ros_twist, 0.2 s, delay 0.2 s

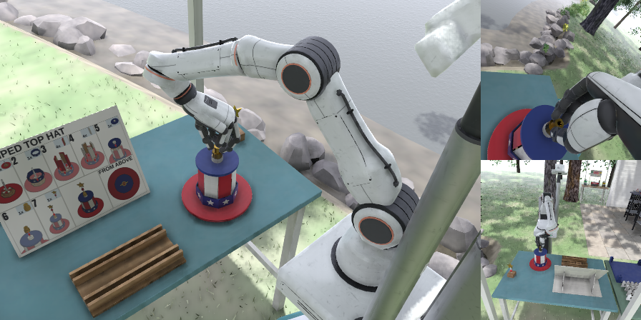R 583 44 1021, 1 -1 -100, -71 -71 0, 12, tips 20 50 176, 33 82 177, 9 85 178, -15 61 80, -31 59 73. Base. Camera -168 661 1857, 53 -51 -68, -66 -75 4

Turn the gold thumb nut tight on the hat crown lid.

twist: {linear: {x: 0.000, y: -0.007, z: -0.003}, angular: {x: -0.02, y: -0.02, z: -1.85}}
gripper: {position: 0.000}
thumb: {thumb_x: -0.004, thumb_y: -0.016, thumb_z: 0.002}
index: {index_x: 0.004, index_y: 0.006, index_z: 0.004}
middle: {middle_x: 0.001, middle_y: 0.005, middle_z: 0.002}
ring: {ring_x: 0.000, ring_y: 0.000, ring_z: 0.000}
little: {little_x: 0.000, little_y: 0.000, little_z: 0.000}
cmd_vel: {linear: {x: 0.000, y: 0.000}, angular: {z: 0.00}}
